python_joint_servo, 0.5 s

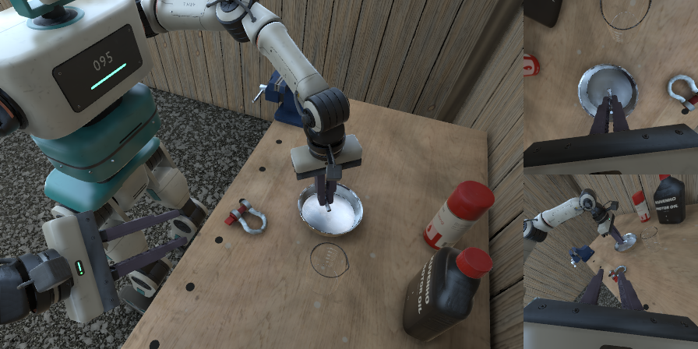R joints 137 86 -137 116 -34 49 162, 432 -209 201, 29 84 -46, 54 -54 -64, 34. L joints 103 -3 -123 43 -64 76 -15, 627 59 62, 12 8 -99, -81 -56 -14, 8. Torso joints 366. Camera 677 -383 641, -28 59 -76, 91 42 -1
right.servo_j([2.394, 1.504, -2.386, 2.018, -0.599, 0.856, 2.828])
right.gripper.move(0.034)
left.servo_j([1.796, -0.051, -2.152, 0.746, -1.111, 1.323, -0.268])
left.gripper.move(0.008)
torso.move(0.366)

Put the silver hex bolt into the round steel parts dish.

left.servo_j([1.775, -0.053, -2.157, 0.740, -1.120, 1.307, -0.267])
left.gripper.move(0.000)
